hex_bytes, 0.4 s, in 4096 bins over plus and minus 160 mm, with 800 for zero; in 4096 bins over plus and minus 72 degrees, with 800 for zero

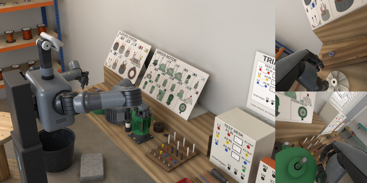R 31 1108 1698, -1 100 -1, 88 0 -48, 5, tips 18 32 107, 25 61 109, 6 44 75, -13 40 66. L -387 1174 2236, 0 100 -1, -21 -1 -98, 36, tips 17 -20 123, 26 -73 125, 6 -73 125, -13 -40 67. Base. Camera 1292, 0 48 88, 100 0 0

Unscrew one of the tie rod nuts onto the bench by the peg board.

8078027FE7FE8027DBFFF7FF8358008007BF8018008008008008008008008008008008008009EE800800800800800800800800800800800800800800800
